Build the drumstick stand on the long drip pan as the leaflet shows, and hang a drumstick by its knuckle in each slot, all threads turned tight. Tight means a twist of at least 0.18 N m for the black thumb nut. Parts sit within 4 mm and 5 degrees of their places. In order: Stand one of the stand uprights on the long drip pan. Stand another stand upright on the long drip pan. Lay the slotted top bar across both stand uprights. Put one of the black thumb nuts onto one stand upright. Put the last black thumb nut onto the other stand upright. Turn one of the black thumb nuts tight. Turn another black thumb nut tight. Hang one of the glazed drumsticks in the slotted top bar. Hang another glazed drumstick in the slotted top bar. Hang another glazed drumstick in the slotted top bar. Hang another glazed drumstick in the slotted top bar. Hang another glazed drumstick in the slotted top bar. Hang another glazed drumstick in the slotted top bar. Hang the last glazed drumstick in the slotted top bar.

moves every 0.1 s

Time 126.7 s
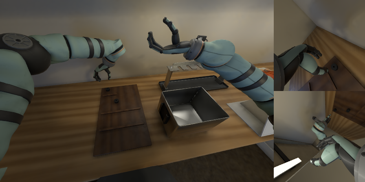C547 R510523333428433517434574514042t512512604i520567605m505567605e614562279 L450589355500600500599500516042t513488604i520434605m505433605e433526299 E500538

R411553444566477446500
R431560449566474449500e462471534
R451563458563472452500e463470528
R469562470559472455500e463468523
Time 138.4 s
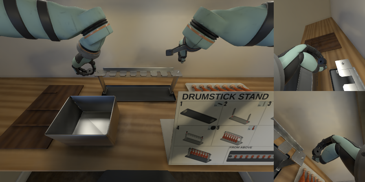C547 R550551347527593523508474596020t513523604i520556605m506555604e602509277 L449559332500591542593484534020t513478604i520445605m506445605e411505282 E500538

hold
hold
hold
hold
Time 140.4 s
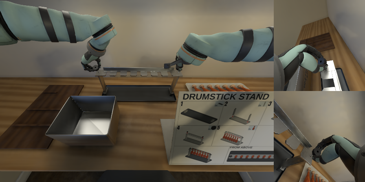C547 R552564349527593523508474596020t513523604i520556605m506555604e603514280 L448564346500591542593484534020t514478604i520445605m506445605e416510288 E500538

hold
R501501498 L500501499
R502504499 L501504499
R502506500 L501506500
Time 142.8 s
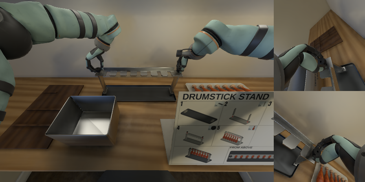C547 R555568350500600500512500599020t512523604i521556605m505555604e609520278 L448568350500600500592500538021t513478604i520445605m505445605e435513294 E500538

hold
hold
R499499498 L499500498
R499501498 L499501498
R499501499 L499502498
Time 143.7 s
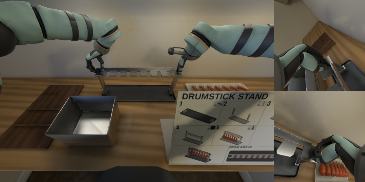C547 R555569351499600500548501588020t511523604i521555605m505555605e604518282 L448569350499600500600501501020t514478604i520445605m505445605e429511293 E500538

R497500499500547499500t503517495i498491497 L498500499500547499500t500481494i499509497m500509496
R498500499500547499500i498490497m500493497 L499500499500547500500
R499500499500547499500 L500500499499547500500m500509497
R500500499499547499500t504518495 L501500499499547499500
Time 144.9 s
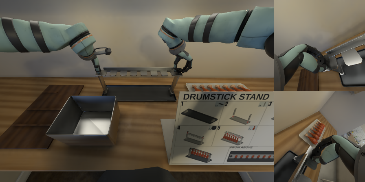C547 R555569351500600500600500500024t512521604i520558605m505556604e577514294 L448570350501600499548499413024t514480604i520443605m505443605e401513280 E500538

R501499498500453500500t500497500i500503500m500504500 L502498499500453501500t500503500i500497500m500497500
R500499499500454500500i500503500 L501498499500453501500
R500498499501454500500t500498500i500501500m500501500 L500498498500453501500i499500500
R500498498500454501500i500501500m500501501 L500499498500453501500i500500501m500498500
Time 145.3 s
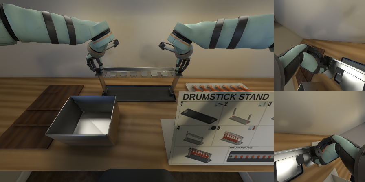C547 R554570350500600500575500566029t512518604i520560605m505559604e591513287 L448569350501600499594499465029t514482604i520441605m505440605e417509288 E500538

R501498498500454501500t501499500m500501501 L501499498500453501500t499500500i500499500
R501498499500454501500 L501499499500453501500t499500500i500499500
R500499499500457501500t501503500i500498500m500498500 L501498499500456501500t499497500i500503500m500503500
R500499499500471501500t500505500i500496500m500495500 L500499498500470501500t499495500m500505500
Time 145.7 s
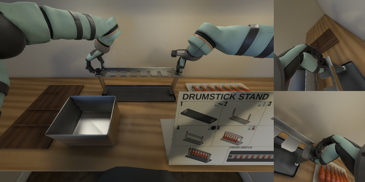C547 R554570350500600500520500598028t513519604i520560605m505559605e606517279 L448569350500600499595500531028t513481604i520441605m505440605e432512294 E500538

R500498499500486500500t500505500 L499499498501486500500i500504500m500505500
R499498499500495500500t500504500i500496500m500495500 L498499499501496500500t500496500i500505500m500505500
R498498499500502501500t500499500i500496500m500501500 L498499498500503500500t500499500i500501500m500501500
R499499499500520501500t500503499i499500500m500498499 L498499498500520500500t501493498i499503499m500503498e487499498
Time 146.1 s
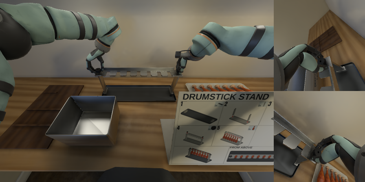C547 R555569350500600500513500599023t513521605i520557605m505556606e608518278 L449569350500600500593500536023t513479605i520444606m505444606e434513295 E500538

R500499499500538500500t501510497i499497499m500495498 L499499499500537500500t501485496i499506498m500506497
R499498499500546499500t502517495i499495498m500492497 L498499499500545500500t501481494i499509498m500508497
R498498499500547499500t503519495i499491498m499491497 L498499499500547500500
R498498499500547499500t503517495 L499499498500546499500i499510497m499509497
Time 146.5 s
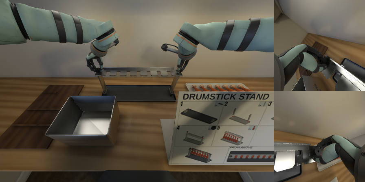C547 R555569350499600500575501566019t512524604i520557605m505555605e596514285 L448569350499600500594501465020t513477604i520444605m506444605e421509290 E500538

R499498499500547499500 L500499498499546499500
R500498499500548499500i498491497 L499499499500547500500
R500498499500548500500 L499499499500546500500t501482494m500507497
R499498498500547500500 L499499499499546499500
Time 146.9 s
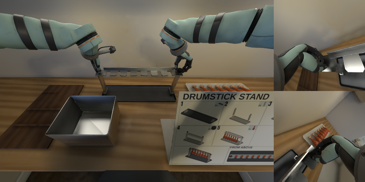C547 R555569350499600500600501500019t512524604i520556605m505555605e580512292 L449569350499600500549500413019t513477604i520444605m505445605e405510282 E500538

R499498498500544499500t502513496i499493498m500494498 L499498499499544499500t500486496i499507498m500505498
R500498499500530499500t500504499i500498500m500498499 L499498499500530499500t500495499i500502499m500502499
Rt500499500i500501500m500501500 Lt500501500i500499500m499500500
R502498498501485500500t500499500i500501500m500501500 L501499498500485499500t500502500i500499500m500499500
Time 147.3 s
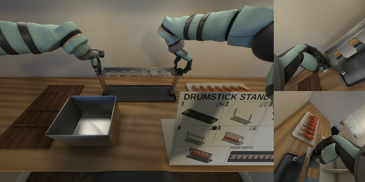C547 R555569350500600500595500468022t512522604i520558605m505556605e571514295 L448569350500600499519499402022t514478604i521443605m504444605e396514277 E500538

R502498498501463500500t500499500i500502500m500502500e524497493 L502499498500463500500t500502500i500498500m500498500
R502498498500455500500t500498500i500502500m500503500 L502498499500454501500t500502500i500498500m500497500
R502499499500454500500t500497500i500503500m500503500 L502498500500453501500t500503500i500497500m500497500
R500499499500453500500t500497500 L501499500500453501500
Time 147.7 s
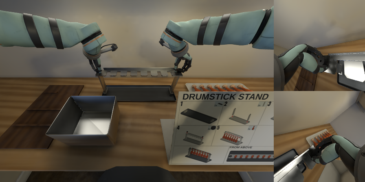C547 R555570351500600500594500535027t512520604i520560605m505559605e583512291 L448570350500600499575499434027t513481604i521440605m504441605e409510284 E500538

R500499499500453500500i500501500m500501500 L500499499501452501500i500499500m500498500
R500499499500454500500m500502500 L500498498501452501500e539505518
R500498498500454501500 L500498498500453501500m501498500
R500498498500454501500 L500499499500453501500i499500500
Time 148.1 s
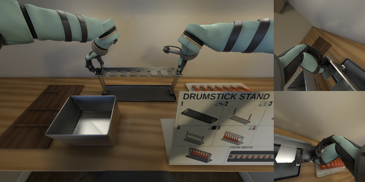C547 R554569350500600500548500588030t512519604i520561605m505561605e599514283 L448569350500600499600500500030t513482604i521440605m505439605e425510291 E500538

R501498499500457501500t501502500i500497500m501497500 L500498499501456501500t500497500i499502500m501502500
R501498499500471501500t501504500i500495500m501495500 L500499498501470500500t500495500i500504500m500504500
R500498499500486501500 L500499498500486500500i500504500m500504500
Rt500504500i500495500m500495500 Lt499496500i500504500m500504500
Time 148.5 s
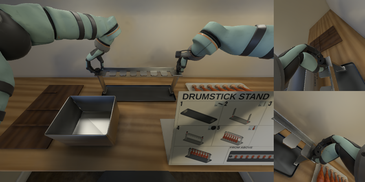C547 R555569350500600500512500599023t513521604i520557605m506556605e608518277 L448569350500600500593500538023t513478604i520442605m505443605e433513295 E500538

R498499499500502500500t500499500i500499500m500495500 L498499499500502500500t499501500i500499500m500504500
R499499499500520500500t500502499i500498499m500499499 L498499499500519500500i500499500m500502500
R499499499500537500500t501510497i499495498m500497498 L499499499500538500500t501493498i499503499m500502499
R499498499500545500500t502518495i499492498m499495497 L498499498500546500500t501486497i499507499m500504498
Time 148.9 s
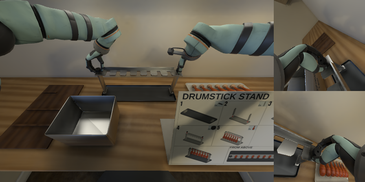C547 R555569350499600500547501588020t512522604i520556605m506554604e603516281 L448569350499600499600501500022t513478604i520442605m505445605e429511293 E500538

R498498499500547500500t503518495i499492498m499493497 L498499498500546499500t502481494i499510497m500507497e466497490
R498498499500548499500i499491498 L499498499500546499500
R499498499500548499500i499490497m500492497 L499498499500546499500t501483495i499511497m500507497
R499498498500548499500t503516495 L500498499500546500500
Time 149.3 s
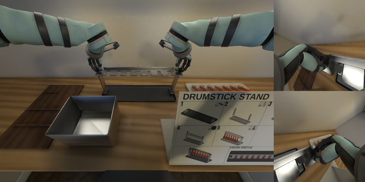C547 R555569351499600500594501535019t512524604i520556605m505554604e588512289 L449570350500600499576500435019t513476604i520443605m506446604e413510286 E500538

R500498498500547499500i498490497m500493498 L500498499500546500500
R500498498500547499500 L500498498499546499500
R500498499500544500500t502513496i499493498m500495498 L499498498500544499500t501487496i499508498m499505498
R499498499500530500500t501504499i500497499m500498499 L499498499500530499500t500496499i499503500m500502500
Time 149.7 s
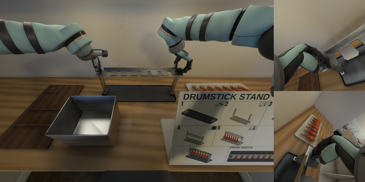C547 R555569350499600500595501470019t512523604i520556605m505554605e573513295 L449569349499600500520500402019t513476604i521443605m505446604e398514278 E500538

R500498498500514499500t500499500i501500500m500501500 L499498499500514499500t500501500i500499500m500499500
R502498498501505499500t500499500i500501500m500501500 L501498499t500501500i500499500
Rt500499500i500502500m500502500 L501498499500501500500t500501500i500498500m500498500
R501499498500500500500t500498500i500503500m500502500 Lt500502500i500498500m500497500
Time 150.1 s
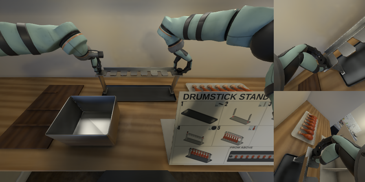C547 R555569350500600500593500463023t511521604i521558605m505556605e570514296 L448569350500600500513500401023t513478604i521440606m505444605e395515277 E500538

Rt501497500i500503500m500503500 L500499499t500503500i500497500m500496500
Lm500497500
Li500500499m500499500
R502499499m500502500 L502499499i500501500m500499500
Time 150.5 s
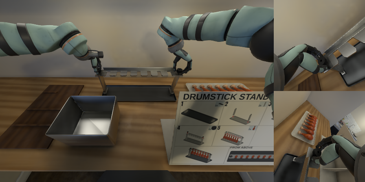C547 R555569350500600500593500463028t512518604i521560605m505558605e570514296 L448570350500600500513500401028t513481604i521439605m505441605e395515277 E500538

Ri499501500m500502500 Lt500501500
R502499498m500502500 Lm500499500
Lt500501500m500499501
Rm500501500 Li499500500
Lt500501500
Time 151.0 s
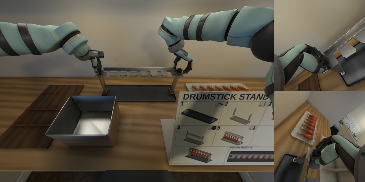C547 R555569350500600500593500463030t512518604i520561605m505560605e570514296 L449570350500600500513500401030t513482604i520439605m505439605e395515277 E500538

R501499499500489500500e507503500 L501498499500489500500m500499500
R501499499500470500500 L501498499500470500500
R502499499500458501500 L501498499500458500500
R502498498500455501500 L502498499500454501500
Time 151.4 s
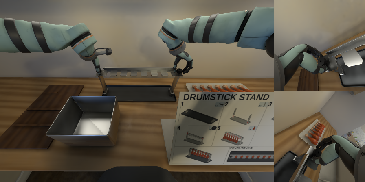C547 R555570351500600500600500500030t512518604i520561605m505561605e579513293 L449570350501600499549499413031t513482604i520439605m505439605e403512282 E500538

R501498498500454500500 L502497499501453501500
R500499499500453500500 L501498499501453501500
R500498499500454501500 L500499499500453501500
R500498499500454501500 L500498499500453501500
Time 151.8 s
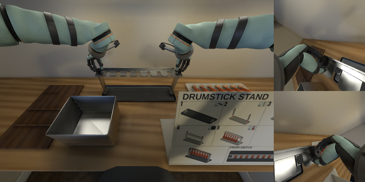C547 R555570351500600500575500566030t512518604i520561605m505561605e593513286 L449570350501600499594499466031t513482604i520439605m505439605e419510289 E500538

R500499499500454501500 L500498498500453501500
R501499498500454501500 L500498498500453501500
R501498498501463501500t500504500i500496500m500496500 L500498499500463501500t500495500i500505500m500505500
R500498499501479501500 L501499499501480500500
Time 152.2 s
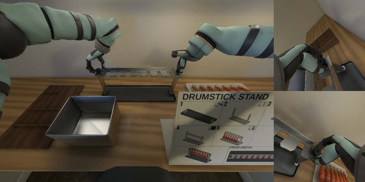C547 R555570350500600500519500598029t512519604i520561605m505560605e607518278 L449570350500600499595500531029t513482604i520440605m505439605e433513294 E500538

R499498499500492500500i500496500m500496500 L499499498501492500500i500505500m500505500
Rt500503500i500496500m500496500 L497499498t500496500i500506500m500505500
R499499499499510501500t500503500i500501500m500496500 L498499499500510500500i500502499m500502499
R500499499499529501500t500498500i500501500m500495500 L499499499500529500500t501489497i499505498m500505498e481497496
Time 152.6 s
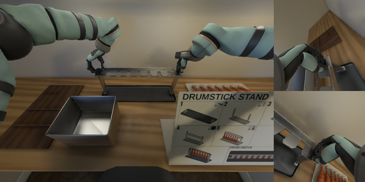C547 R555570350500600500518500598022t512522604i520557605m505556605e608518278 L449570350500600500595500532022t513479605i520445606m505444606e434513294 E500538

R499499499500543500500t501502500i500498500m500499500 L499499499500543500500t501482494i499508497m499507496
R498498499500547499500t501510498i499493499m500497499 L498499499500547500500t501481494
R498498499500547499500t502518495i499490498m500495497 L498499498500546500500i499510497m500509497
R498498499500547499500t503518494i499490497m499493496 L499499498499546499500i499511497
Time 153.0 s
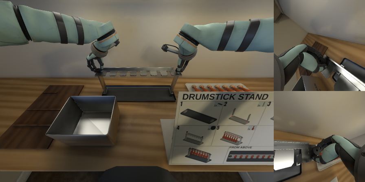C547 R555570351499600499569501572019t512524604i520557606m505553605e594513286 L449570350499600500597501474020t514477604i520444605m505444604e420510289 E500538

R499498499500548499500t504517495i499488497m499493498 L500498499499546499500
R500498499500547499500i498487496e462503519 L500499499500546499500
R500498499500547499500m500497499 L499499499500546499500
R500498499500547499500t505516495i497486496m500497499 L499499499500546499500
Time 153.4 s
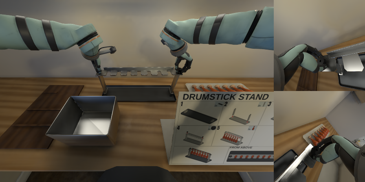C547 R555570351499600500600501509013t511527604i521557606m505548603e578513293 L449570350500600499556500417020t514477604i520445605m506445605e403512282 E500538

R499498499500538499500t502508498i499493499m500499500 L499499499500537500500t500491498i499505499m500504499
R500498499500521500500t500501500i501500500m500500501 L499498499500521500500t499500500i499500500m500499500
R502498498500498500500t500499500i500501500m500501500 L500499499500498499500t500501500i500499500
R503499498500473500500t500499500i500502500m500502500 L501499499500473499500t500501500i500498500m500498500
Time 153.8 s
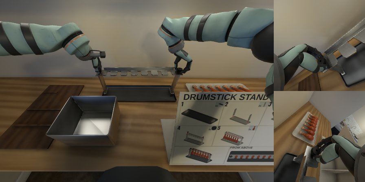C547 R555570350500600500595500469016t510524604i521557606m505549604e572514295 L449570350500600500520500402023t514479604i520444605m506444605e397514278 E500538

R502499499501458500500t501499500i500503500m500503500e527497491 L501499499500458500500t500501500i500498500m500498500
R502498499501454500500t500498500i500503500m500504500 L501498499500453501500t500502500i500497500m500497500
R501499499500453500500t501495500i500504500m500509501 L501498499500453501500t500503500i500497500m500497500
R500498499500453500500t502494500i499503499m500509501 L501498499500453501500
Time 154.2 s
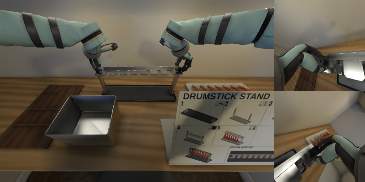C547 R555569350500600500593500535022t511522604i521561606m505553604e585512290 L449569350500600499576499435027t513481604i520440605m506441605e411510285 E500538

R499498498500454501500i499501499m501507501 L500499499500452501500
R500498498500454501500 L500498498501452501500m500499500
R501499499500454501500i500499500m501502500 L501498498501453501500
R500499499500454501500i500499500 L501499499500453500500t499500500
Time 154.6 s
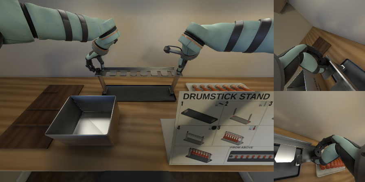C547 R555569350500600500555500583030t512518604i520562605m505560605e601515282 L449569350500600500600500492030t513482604i520439605m506439605e427510292 E500538

R500499499500463500500t500505500i500496500m500496500 L500499499500463500500t499495500i500506500m499505500
R500498499500479500500t500504500i500496500 L500499499500479501500
R500498499500492501500i500496500 L498499498500491501500t500495500i500506500m500505500
Rt500503500i500496500m500496500 Lt500501500i499506500m500505500
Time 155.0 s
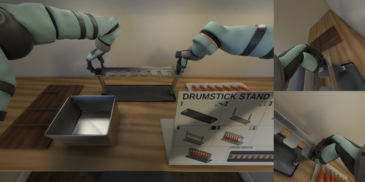C547 R555569350500600500512500599024t513521604i520558605m506557605e608518277 L449569350499600499592501538023t512479605i521444606m505443605e435513295 E500538

R499499498500510501500t500499500i500496500m500496500 L498499499500511500500t501495499i499503499m500502499
R499499499500529500500i500495500m500501500 L499499499500530499500t501487497i499505498m500504498e479496495
R499499499500542500500t501504499i499499499m500499499 L499499499500542499500t502479494i499507497m500506497
R498498499500547500500t502513497i499498499m499496498 L498499499500546500500i499509497m500507497
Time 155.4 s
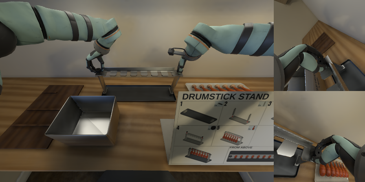C547 R555570350499600500547500588023t512520604i521555605m506557605e602515281 L449570350500600499600500501020t513478604i520445605m505445605e427511292 E500538

R498498499500548499500t502520495i498495498m499491497 L498498498500547500500t501481494i499510497m500508497
R499498499500547499500t502519495i499493498 L499498498500547499500
R500498498500547499500i499491498m500491497 L500499499500546499500i498510497
R500498498500547499500 L500499499500546499500
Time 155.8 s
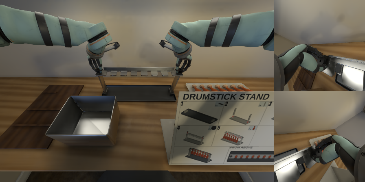C547 R555570350499600500594501535020t512523604i520556605m505556605e586512290 L449570350500600499576500435020t513477604i521445605m506445605e412509286 E500538

R499498499500547499500e464507517 L499498499500547499500
R499498499500547500500 L499498499500547500500
R499498499500537500500t501509498i499496499m500495499 L499498499500537500500t500491498i499505499m500504499
R500498498500521499500t501500500i500501500m499500500 L499498498500521499500t500500499i501500500m500501500
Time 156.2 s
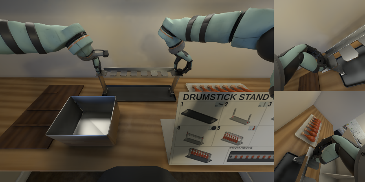C547 R555570351499600500595501470020t512523604i521556605m505556605e573515295 L449570350499600500521500402020t513477604i520445605m506445605e398514278 E500538

R502498498500498500500t500499500m500501500 L500499498500498499500t500501500i500499500m500499500
R502499498500473500500t501499500i500502500m500502500 L501499498500473500500t500501500i500498500m500498500
R502499498500458500500t500499500i500502500m500502500 L502498499500458500500t500501500i500498500m500497500
R502499499500454500500t500498500i500503500m500503500 L502498500500454500500t500502500i500497500m500497500
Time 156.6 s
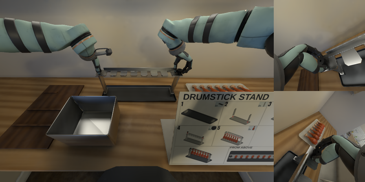C547 R555570351500600500600500500024t512521604i521558605m505558605e578513293 L449570350500600499548499412025t513480604i520442605m506443605e403512282 E500538

R501498499500453500500t499497500e535502487 L501499500500453501500t500503500i500497500m500497500
R500498499500453501500 L500499499500452501500t500502500
R501499499500454501500t500498500m500501500 L500498499500452501500i500498500
R501498499500454500500m500501500 L501497498501453501500m500499500
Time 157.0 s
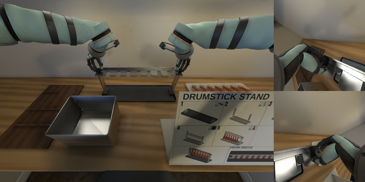C547 R555570350500600500576500565029t512518604i521560605m505560605e594513286 L448570350501600499594499466030t513482604i520440606m506440605e419509289 E500538

R500498498500453500500i499501500 L501498498501453501500
R500498498500453501500 L500499498500453501500
R500499499500463501500t501505500i499494500m500495500 L500499499500462501500t500495500i499506500m500505500
R500499499501479501500i500495500 L500499499500479500500
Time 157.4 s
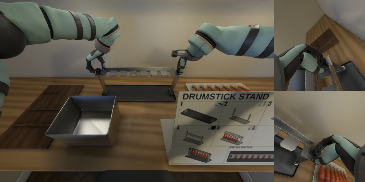C547 R555570350501600500525500597030t512518604i520561605m505561605e607518279 L449569350500600499597500526030t513482604i520439605m506439605e433513294 E500538

R499498499501492501500i500494500m500495500 L498499499500492500500i500506500
R499498499500498501500t500502500i500499500m500495500 Lt499499500i500506500m499500500
R499498499t500501500i500498500m500499500 Lt500496499i500503499m500502499
Rt500508498i499495498m500497498 L500499498t501489497i499505498m499505498
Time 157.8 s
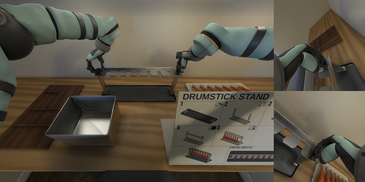C547 R555570350500600500512500599023t513521605i520557606m505555606e609519277 L449569350500600499592500538023t513480605i520445606m505443605e435513295 E500538

R500499499500500500500t501515496i499492498m500494497 Lt501486496i499505498m500506498
Rt501514496 Lt501489497
R499498498i499492498 Lt501488497i499506498
Lt501489497
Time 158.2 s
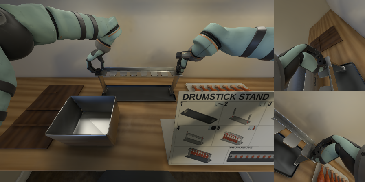C547 R555570350500600500512500599020t513523604i520556606m505554605e609519277 L449570350500600499593500538020t513477604i520445605m505444605e435513295 E500538

hold
R498497498 L498498498
L497498498
hold
